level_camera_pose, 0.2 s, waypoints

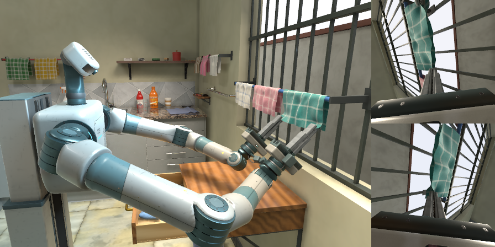R 438 207 794, 70 -70 11, -69 -71 -11, 2. L 402 217 998, 71 -70 11, 69 71 11, 2. Base. Camera 1372, 0 23 97, 100 1 0
R609552449570430511431429489002 L600554500571430511569571511002 B500500500

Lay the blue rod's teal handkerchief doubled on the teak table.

R605551448575435512436424490000 L597552499575435512564576511000
